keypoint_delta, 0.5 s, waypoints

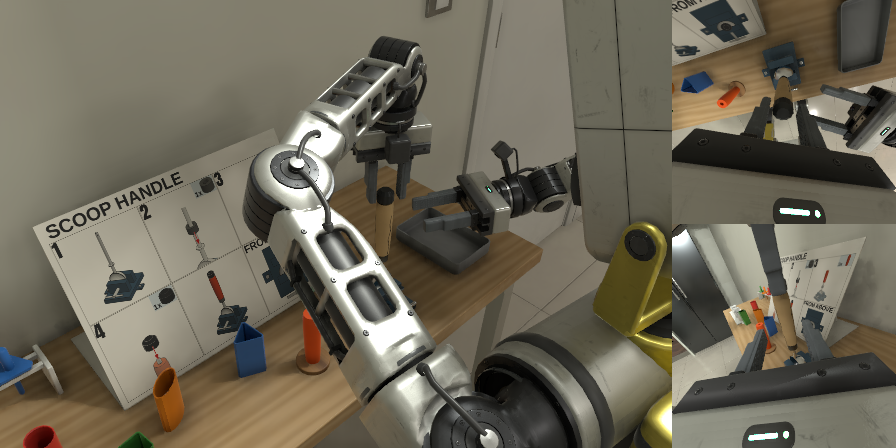R 145 572 775, -97 8 -21, -21 0 98, 50. L 79 522 763, 0 100 0, 97 0 25, 37. Base. Camera 769, 0 61 79, 100 0 0

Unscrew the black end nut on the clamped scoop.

R500500500 L500501500481499442519499558
